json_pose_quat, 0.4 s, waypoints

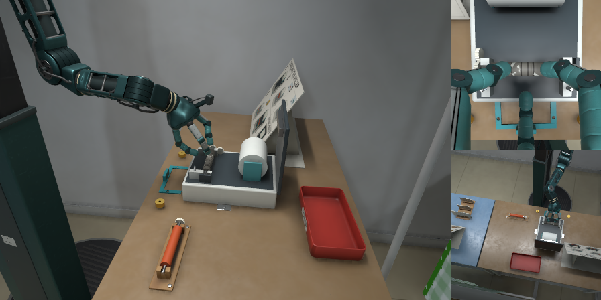R 133 -472 903, 10 -49 -87, -93 26 -25, 42, tips 0 -29 153, 25 14 152, -26 15 152. Base. Camera -606 -765 1353, 83 25 -50, 31 -95 2
{"arm": {"position": [0.133, -0.472, 0.903], "rotation": [0.105, 0.562, -0.786, 0.237], "gripper": 0.042, "thumb": [0.000, -0.029, 0.153], "index": [0.025, 0.014, 0.152], "middle": [-0.026, 0.015, 0.152]}, "base": [0.000, 0.000, 0.000]}

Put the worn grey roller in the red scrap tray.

{"arm": {"position": [0.137, -0.492, 0.867], "rotation": [0.107, 0.563, -0.784, 0.238], "thumb": [0.000, -0.030, 0.152]}}
